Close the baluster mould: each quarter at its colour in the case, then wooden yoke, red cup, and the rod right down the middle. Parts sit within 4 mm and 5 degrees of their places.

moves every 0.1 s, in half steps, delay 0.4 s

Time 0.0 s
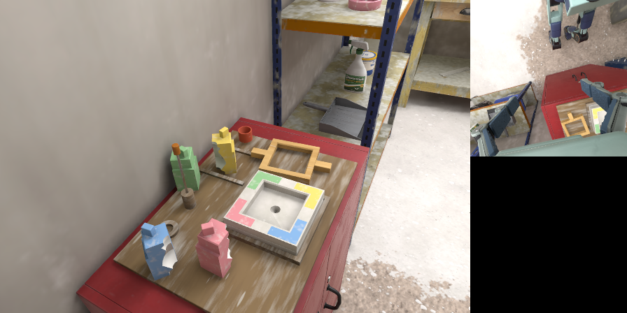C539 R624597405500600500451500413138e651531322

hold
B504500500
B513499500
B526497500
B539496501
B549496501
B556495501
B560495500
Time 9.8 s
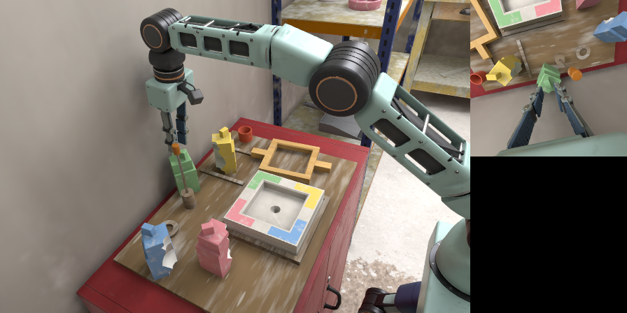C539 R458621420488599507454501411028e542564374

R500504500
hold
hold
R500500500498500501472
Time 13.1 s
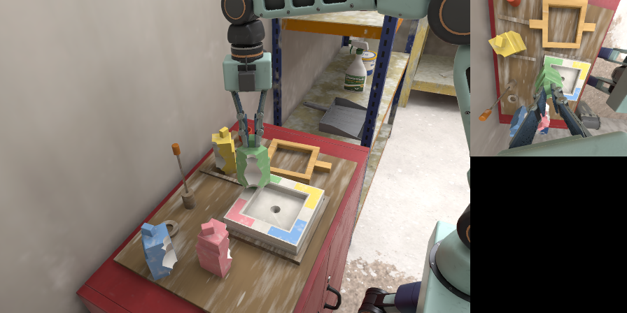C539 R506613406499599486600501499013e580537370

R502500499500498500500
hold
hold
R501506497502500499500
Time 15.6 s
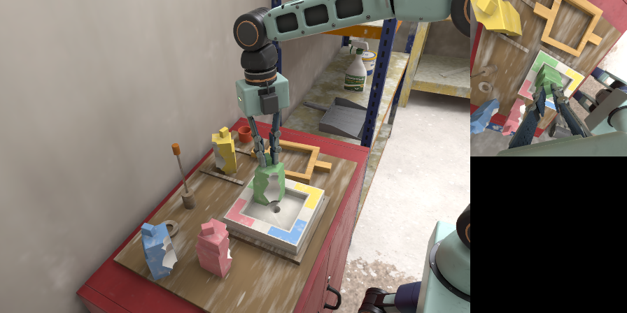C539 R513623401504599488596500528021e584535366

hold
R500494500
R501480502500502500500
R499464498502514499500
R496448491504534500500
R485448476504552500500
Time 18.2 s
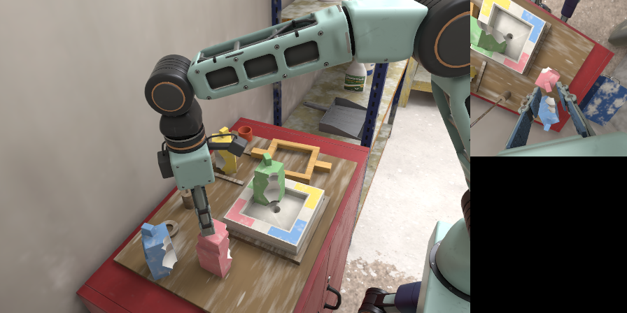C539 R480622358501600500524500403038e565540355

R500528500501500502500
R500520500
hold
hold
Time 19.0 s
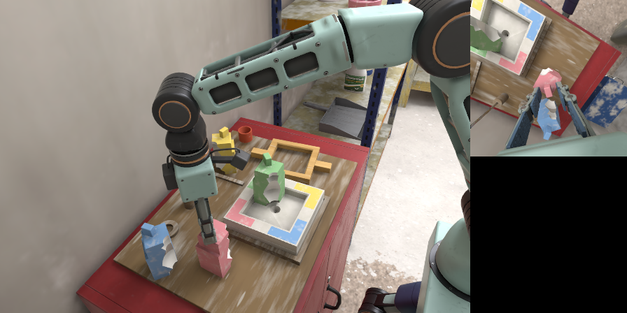C539 R480629359500600501524501403038e565541355

hold
hold
hold
hold
hold
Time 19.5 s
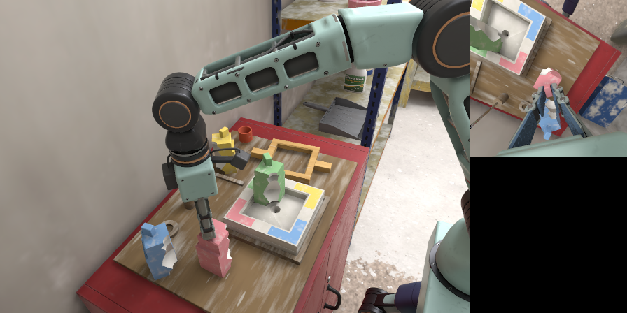C539 R480629359500600501524501403014e565541355

R500494500
R503482501
R507462506
R518438516
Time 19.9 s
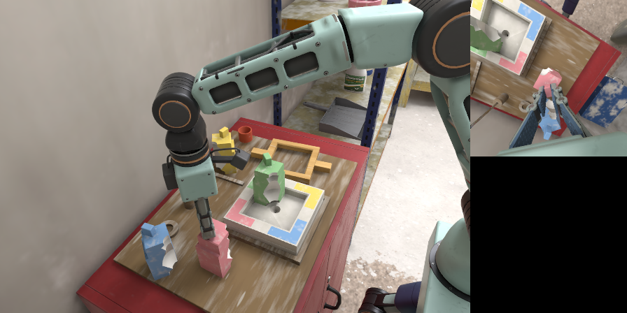C539 R480629359500600501524501403013e565541355

R531428532
R548436551500498500500
R559454566
R564480573500498500500
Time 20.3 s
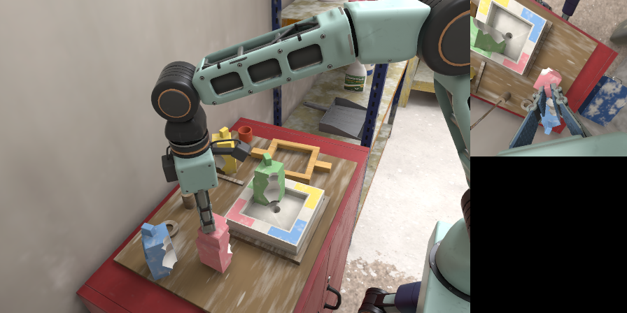C539 R481623359500600501524501403013e566540354

R559500571
R550510561501498497500
R540514548
R526512530
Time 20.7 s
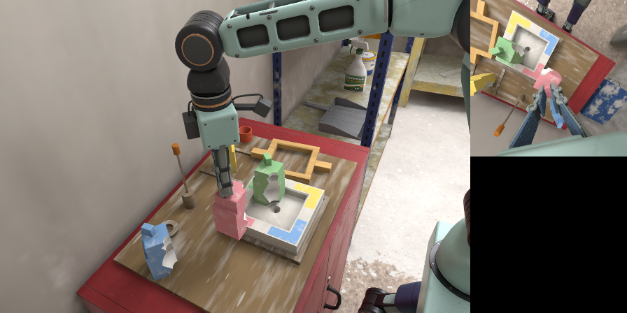C539 R492611372499600501525501403013e576536355

R513508516
R505504507
hold
hold
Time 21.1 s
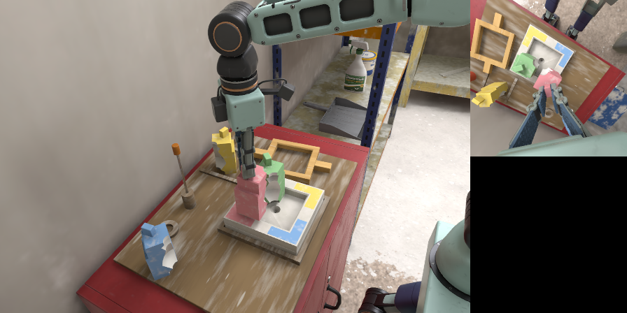C539 R502614384500600501526501404013e584533355

hold
R502506504
R506512508498498501500
R506516508
R504518505
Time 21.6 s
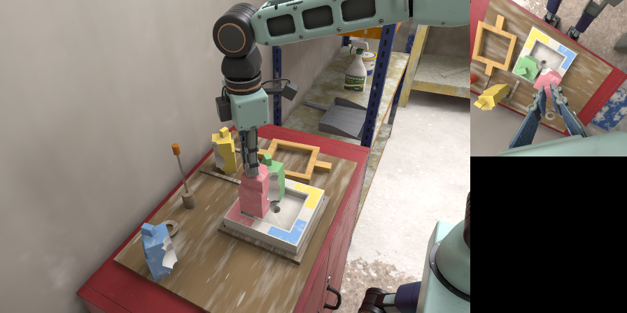C539 R503615385500600501526501404013e584533356

R503524501
R500526500
R499522498
R500516500
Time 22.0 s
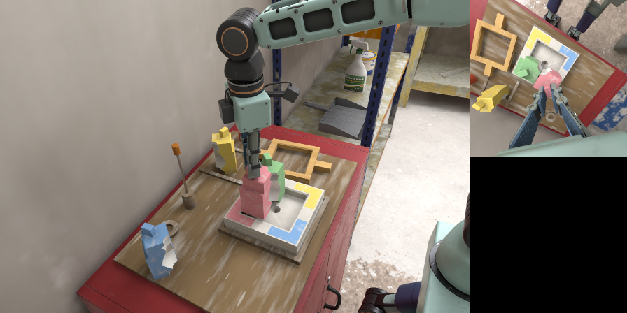C539 R504618387499600500527500404013e584533356

R500508500
R500502500
hold
hold
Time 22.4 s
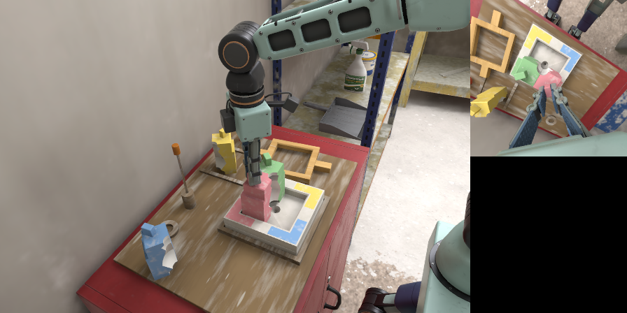C539 R504623387500600500527500404013e584533356

R500502500501500502525
hold
R500502500500500500500
hold
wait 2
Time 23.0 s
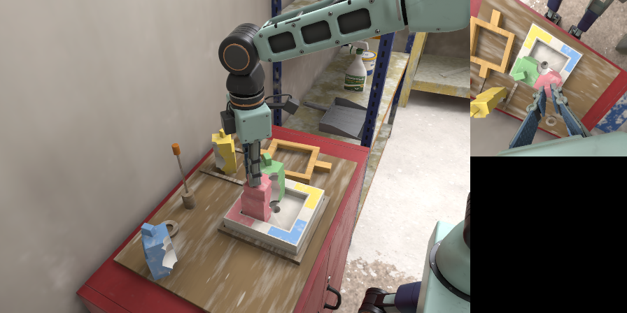C539 R504623387499600501527501404013e584533356

hold
R500498500
R500490500
R500480500
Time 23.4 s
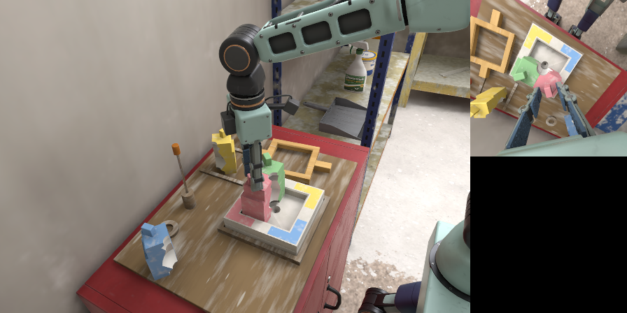C539 R504623387499600501527501404038e584533356

R490462498500504500500
R473440494499512503500
R451444482500520504500
R425468467500528504500
R408496457500532504500
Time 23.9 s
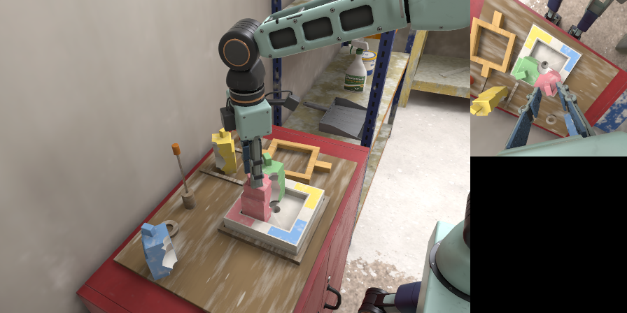C539 R504620387499600501527501404038e584533356

R402516455501534506500
R405524451501534506500
R407524451501532506500
R405526451501532508500
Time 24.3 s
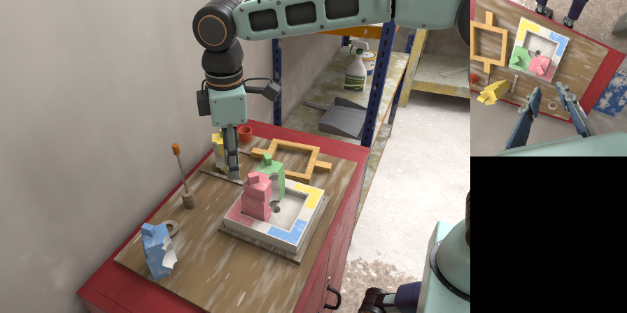C539 R491610382496600501510501401038e579535357

R407528451501532508500
R416526456501530508500
R428522463501526506500
R445518473502520506500
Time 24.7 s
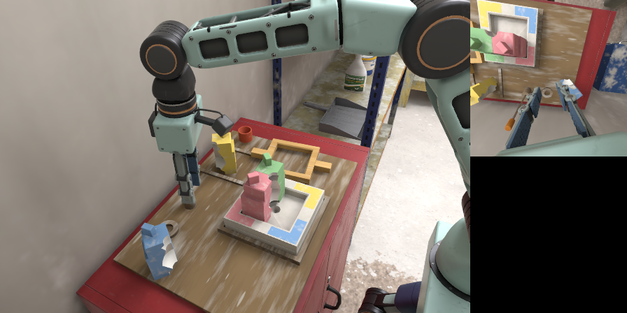C539 R470615371493600502485501401038e563542357

R467514484502512504500
R483508492
R494502496499502503500
R499502498
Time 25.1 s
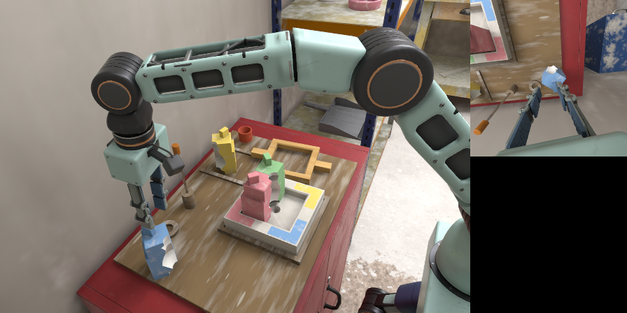C539 R453620362490599505464501407038e548552353

hold
hold
R501516502
R501532502500498500500
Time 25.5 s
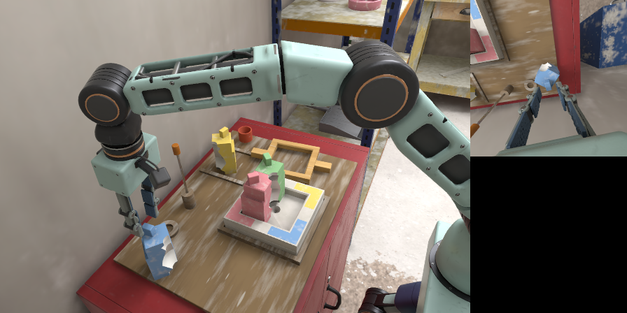C539 R449622360489599506460501408038e545555352

R500534500
R500524500
hold
R500502500
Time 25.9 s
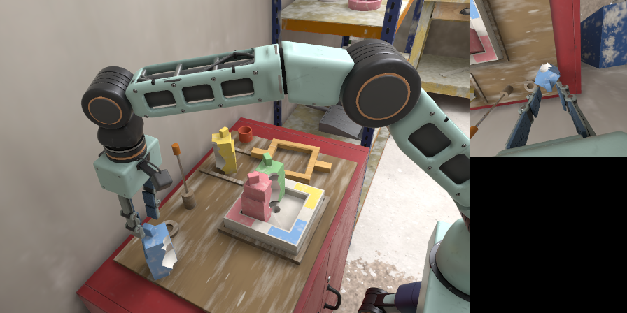C539 R450624360488599506460501408038e545555352

R500500500
hold
R500500500498500501461
hold
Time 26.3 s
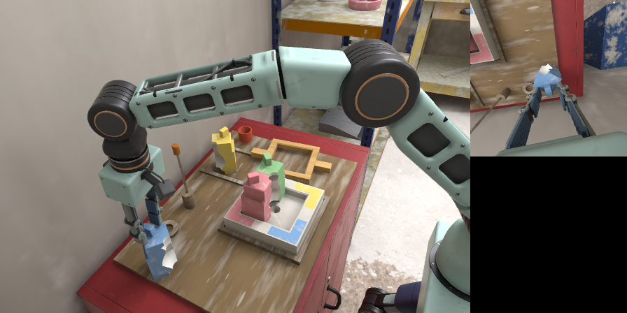C539 R450629360488599506461501408038e545555352

hold
hold
hold
hold
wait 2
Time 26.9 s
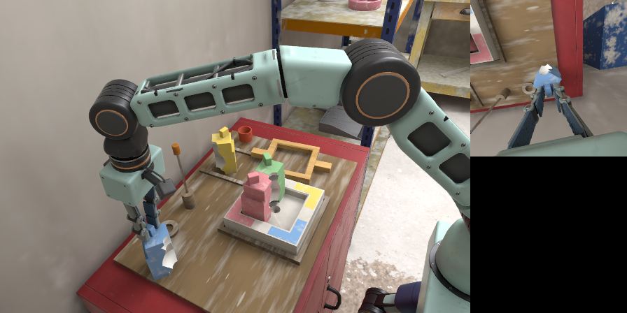C539 R450629360488599505461500408016e545554352

R500498500
R504486500500496500500
R511468500500488500500
R535452500501466502500
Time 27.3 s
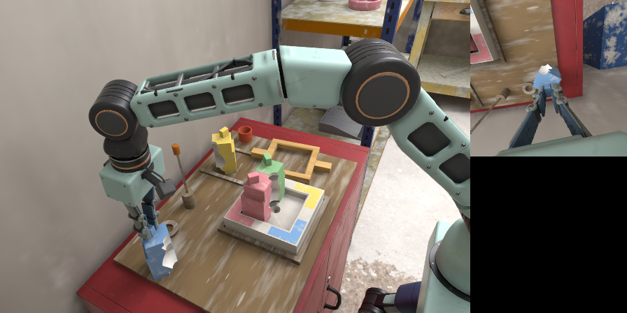C539 R450629360488599505461500408013e545555352

R561448500500444500500
R580454498500432500500
R588468497499426498500
R595478498499424498500
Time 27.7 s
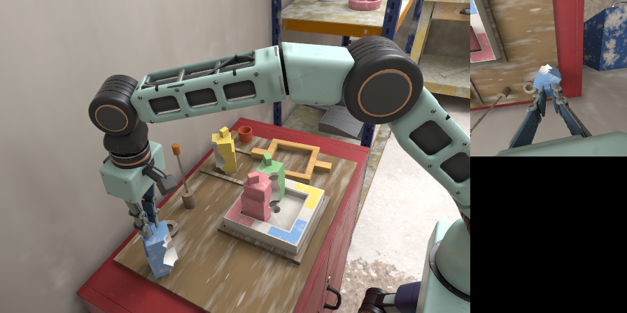C539 R451626360488599505465500406013e546553353

R596482500499426498500
R600486499499426498500
R600488499499426498500
R598490499499426498500
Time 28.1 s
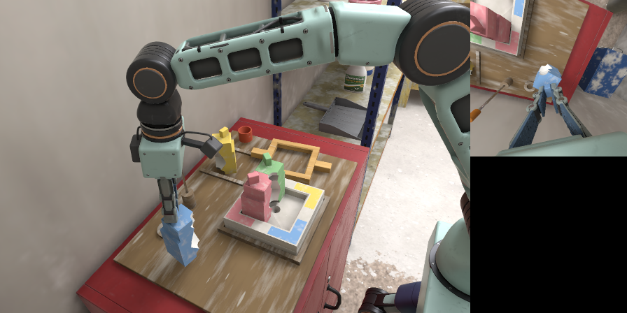C539 R467617360486599499512501401013e563542355

R599492503499424498500
R595494507499426498500
R590496516499426498500
R581496531501424497500
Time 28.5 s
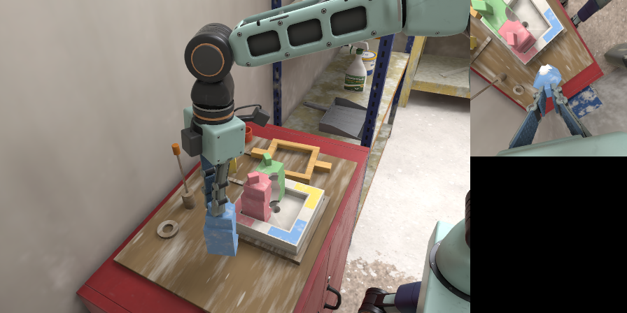C539 R488614360489599492563501423013e582534354

R564498542502428499500
R542502552500436500500
R525506554499446498500
R510508544499462498500
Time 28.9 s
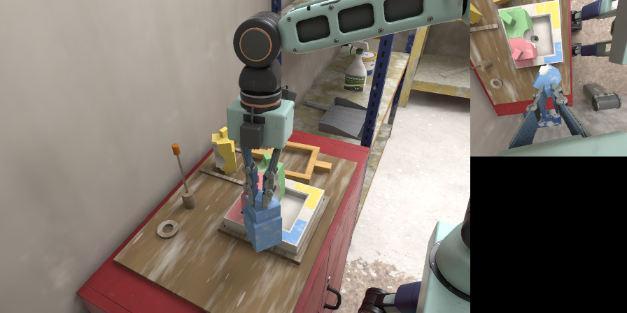C539 R509613362495599487595501469013e596530348

R503506527500478500500
R501502513503490501500
hold
R499500498500498500500
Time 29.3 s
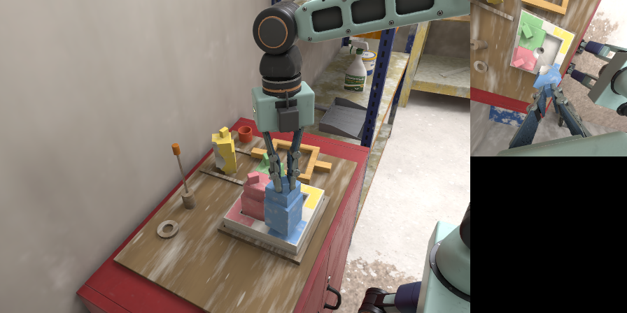C539 R519613372502599487599500517013e598530349

hold
hold
R497506508
R496516515503502501500
